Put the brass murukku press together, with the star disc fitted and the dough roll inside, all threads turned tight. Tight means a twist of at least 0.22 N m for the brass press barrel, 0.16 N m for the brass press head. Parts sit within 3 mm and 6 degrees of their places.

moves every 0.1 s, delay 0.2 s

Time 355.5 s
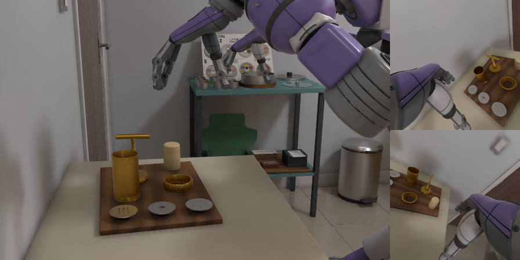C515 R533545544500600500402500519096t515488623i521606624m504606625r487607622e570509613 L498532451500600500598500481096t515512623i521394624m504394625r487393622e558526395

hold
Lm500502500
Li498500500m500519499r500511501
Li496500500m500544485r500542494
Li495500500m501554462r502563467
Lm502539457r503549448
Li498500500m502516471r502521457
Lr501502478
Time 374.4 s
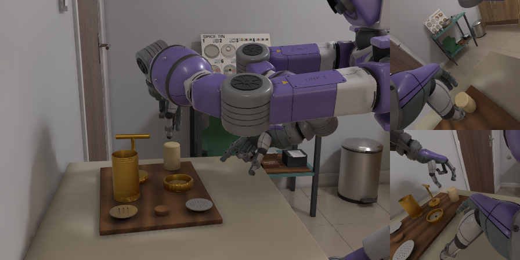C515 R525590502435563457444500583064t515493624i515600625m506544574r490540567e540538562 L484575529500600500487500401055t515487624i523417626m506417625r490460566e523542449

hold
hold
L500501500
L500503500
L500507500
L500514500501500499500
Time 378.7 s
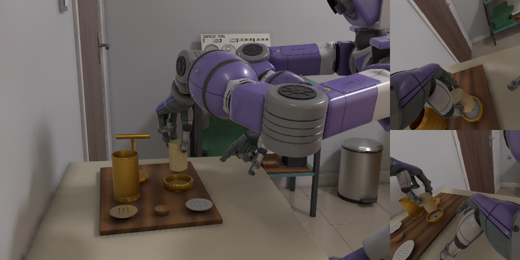C515 R525590502436563457444500583064t515493624i515600625m506544574r490540567e540538562 L489576500500600501556501417036t515479624i524429625m506429625r490459559e537540415

L500520500
L500518500
L500512500
L500505500t500494499i500504499
hold
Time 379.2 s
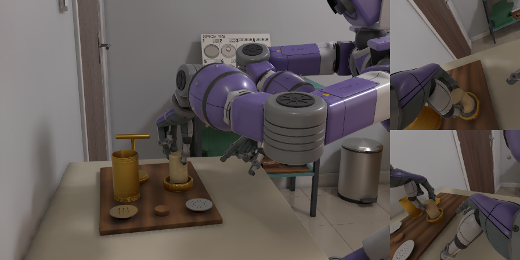C515 R525590502436563457444500583064t515493624i515600625m506544574r490540567e540538562 L489585500500600500556500417035t515480624i523429626m506430625r490459559e537544415

hold
L500501500t500496499i500502499m500501499
Lt500499500i500501500m500501500
Lt500501500i500499500m500499500
L500499500t500501500i500498500m500498500
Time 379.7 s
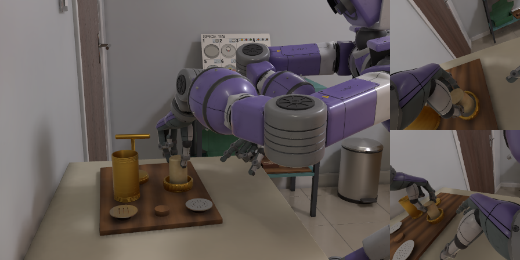C515 R525590502436563457444500583064t515493624i515600625m506544574r490540567e540538562 L489586500500600500556500417035t515480624i524430625m506430625r490459559e537544415

L500495500t500502500i500498500m500497500
L500489500t500502500i500497500m500497500
L498478499t500506500i500493500m500493500r500500501
L494469497t500511500i500488500m500489500r500501504
L481467491t500515500i500485500m500485500r500501505e495484504
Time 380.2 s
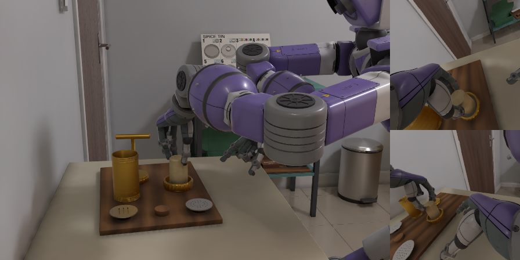C515 R525590502436563457444500583064t515493624i515600625m506544574r490540567e540538562 L488582500500600500556500417044t515484624i524425626m506425625r490459559e537542415

L467471484t500510500r500501505e494484506
L456480478t500504500r500500503
L453490476m500498500
L458495479
L465496482
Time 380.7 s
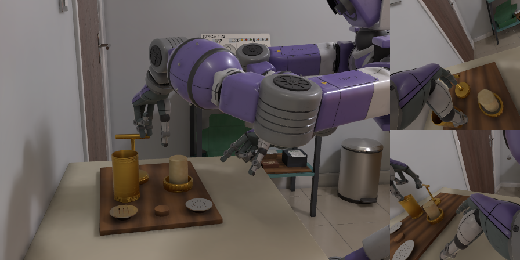C515 R525590502435563457444500583064t515493624i515600625m506544574r490540567e540538562 L474569493501600500556500417072t515497624i524410626m506410625r490460565e535537417

L475497488
L485499492
L493500497
hold
L500500500
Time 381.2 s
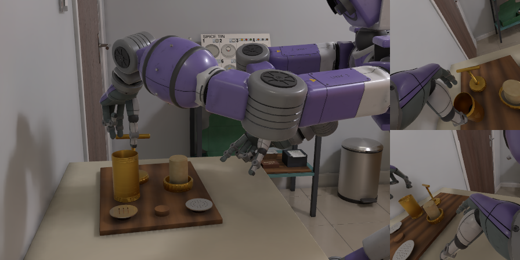C515 R525590502435563457444500583064t515493624i515600625m506544574r490540567e540538562 L460568486501600500556500417072t515497624i524410626m506410625r490460566e530536424

hold
hold
L500504500
L500508500
L500515499
L500521499
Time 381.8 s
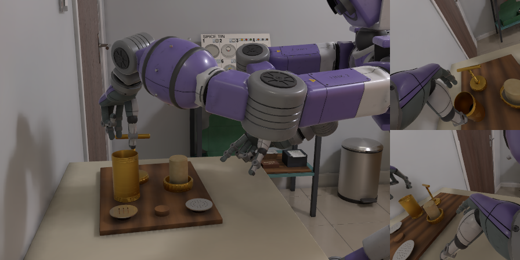C515 R525590502436563457444500583064t515493624i515600625m506544574r490540567e540538562 L460569486500600500556500417072t515497624i524410626m506410625r490460566e531537424

L501524499
L501523500
L500518500
L500511500500500501500
L500506500
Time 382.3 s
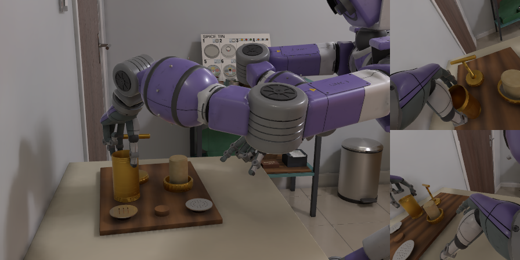C515 R525590502436563457444500583064t515493624i515600625m506544574r490540567e540538562 L460580485500600500556500417072t515497624i524410626m506410625r490460566e532542423

hold
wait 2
Lt500494500i500504500m500505500
hold
Lt500495500i500504500m500505500
Lt500495500i500504500m500505500
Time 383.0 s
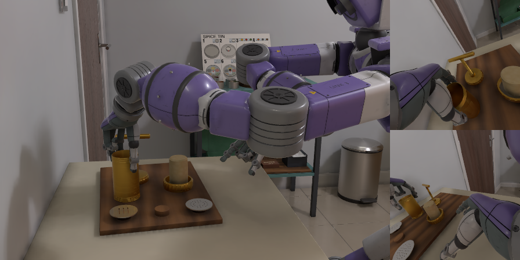C515 R525590502435563457444500583064t515493624i515600625m506544574r490540567e540538562 L460582485500600500556500417064t515492624i524413626m506414625r490460566e532543423

Lt500495500i500504500m500505500
Li500505500m500505500
Lt500501500i500505500m500505500
Li500501500m500500499
Lt501491500i499503500m500503499
Lt501480498i499506499m500507498r500500497
Lt502474496i499510499m500511498
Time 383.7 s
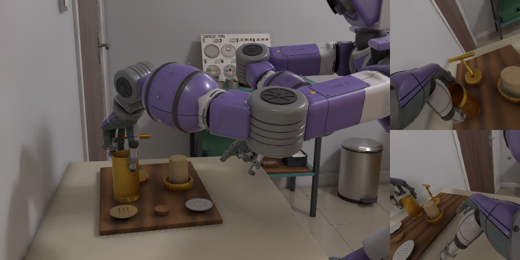C515 R525590502436563457444500583064t515493624i515600625m506544574r490540567e540538562 L460582485500600500556500417056t515490624i524419626m506420625r490460566e532543423

Lt501477496i499511499r500500497
R497500500 L500496500t501476496i499513499m500513498r500500497e499495500
R492500501e500492501 L500491500e499492500
R483501502e500482501 L500479500r500500497
R472502502e500481507 L501466501500499500500
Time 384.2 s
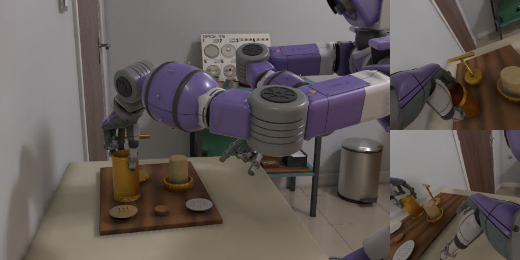C515 R524590502436563457444500583064t515493624i515600625m506544574r490540567e540537562 L460580485500600500556500417052t515487624i524420626m506420626r490460561e532541423

R464502503e501486512 L504456503500490500500r500499497
R460502504 L511456506500476500500
R460501504 L517465508500465500500
R461501503 L520480509500458500500t502476496r500499499
R468501502 L520491510501455499500
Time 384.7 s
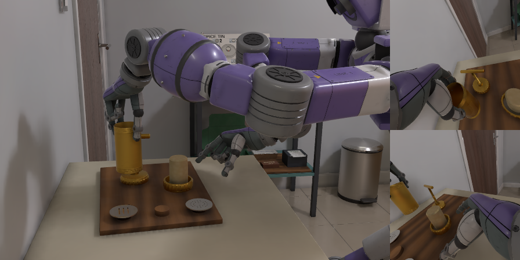C515 R505591503435563457444500583064t515493624i515600625m506544574r490540567e540530567 L464562487500600499578500438052t514487624i524420626m506421626r490459557e533532420

R477501502e501505507 L521494511501453500500
R488500502 L521495511500453500500r500499499
L521494512500452500500e485488531
L520495511500454499500e485484536
Re500501500 L522495511500453499500e488474540
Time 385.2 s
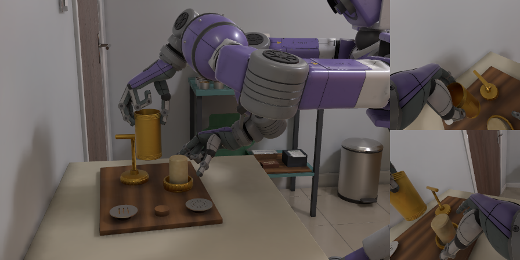C515 R495591504436563457444500583064t515493624i515600625m506544574r490540567e541531570 L475558492499600500599501515052t515487624i524420626m506421626r490457556e529527428

R500500500 L522495511500453499500e492465542
L521494511500454499500e496463543
L519495509500457499500e501462541
L517497508499461499500e504467537
L513501506499471500500e505476527
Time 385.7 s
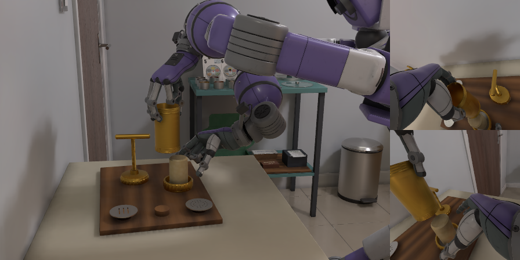C515 R495591504435563457444500583064t515493624i515600625m506544574r490540567e541531570 L485556498500600500557500582052t515487624i524420626m506421626r490457556e526511448

L507507504500485500500e503489513
L502509501e501497504
Le500500501
L500501500
L500499500
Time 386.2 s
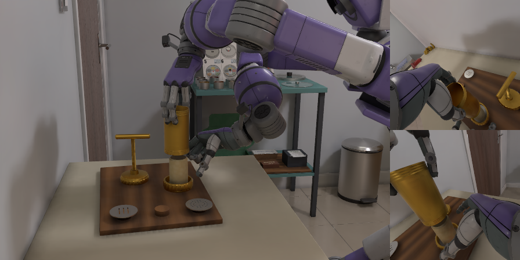C515 R495592504436563457444500583064t515493624i515600625m506544574r490540567e541531570 L489559499500600500533500595052t515487624i524420626m506421626r490457556e527505455

hold
L500503500500501500500e501498499
L501510500500503500500e502496498
L502519500501507500500e501498496
L501529498503512500500e499506487
L500531497505512500500e498512481
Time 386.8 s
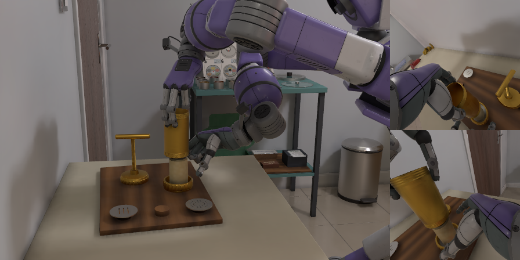C515 R495591504435563457444500583064t515493624i515600625m506544574r490540567e541531570 L489561499500600500535500594052t515487624i524420626m506421626r490457556e527504455

L500525496507506499500e499511481
L500517496507502499500
L500510498
L500506499501497500500
L500501498500491500500
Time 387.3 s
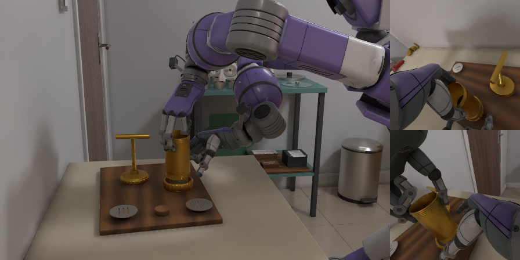C515 R495591504436563457444500583064t515493624i515600625m506544574r490540567e541531570 L489575498501600510547491588052t515487624i524420626m506421626r490457556e526509447

L500499497500487499500
L500499496500486498500
L501500498498485498500
L501500503496486499500e498498519
L501501506494486500500t503475496e498496527
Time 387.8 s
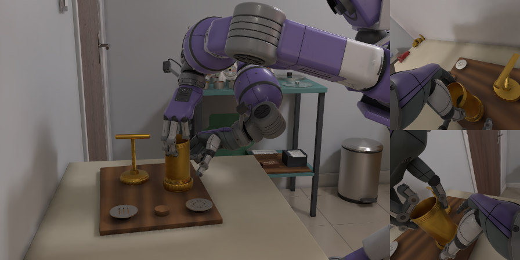C515 R495591504435563457444500583064t515493624i515600625m506544574r490540567e541531570 L489577497501600510530490595052t515487624i524420626m506421626r490457556e525511450

L500502507493486500500e500494530
L500503505494489500500e501495524
hold
hold
hold
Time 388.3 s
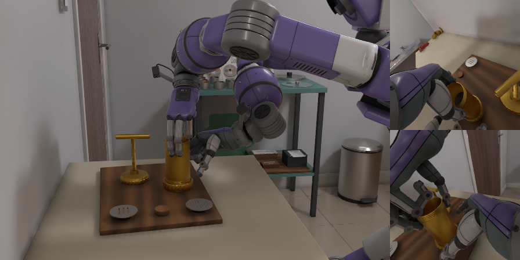C515 R495591504435563457444500583064t515493624i515600625m506544574r490540567e541531570 L489578499500600500508500600052t516487625i524420626m506421626r490457556e525509462

hold
R495509496t500505500i500493500 Lt502471494i498514498m499513497
R490518491 Lt501470493m499514496
R489521489499500499500t500504500i500494500
R491517492t500504500i500494500 Lt501470493i499515497m500514496
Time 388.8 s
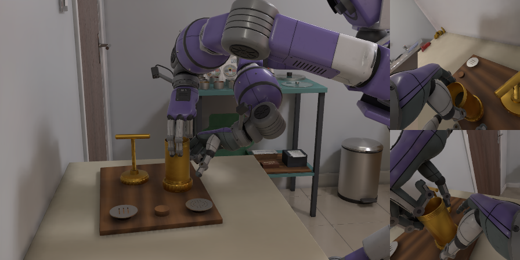C515 R494593504435563457444500583061t515495625i515597625m506544574r490540567e541532569 L489578499500600500508500600052t516487625i524420626m506421626r490457556e525509462

R495510495t500504500i500494500
Rt500504500i500494500
R500501499t500504500i500499500
Rt500504500 L500500500500502500500
Rt500504500 L500500500500511500500
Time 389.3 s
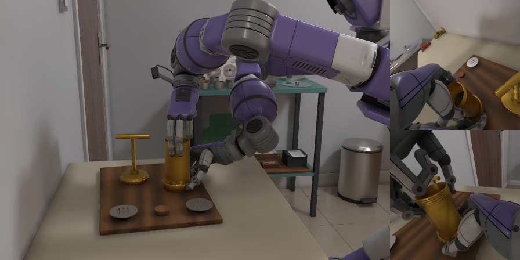C515 R490600500436563456444501583048t515503625i515588625m506544574r490540567e540537565 L489578499500600500508500600051t516487624i524420625m506422625r490457556e525509462

Rt500499500i500498500 L500500500500523500500
Rt500510500i500487500m500500499r500501498 L500500499501537500500e505488479
Rt500521499i501476498m500500497r500500497 L500500499501548500500
Rt501530497i502469496m500500497r500500497 L500500499501554500500t500470494i498514498
Rm500500497r500500497 L499500500500555500500e508504450
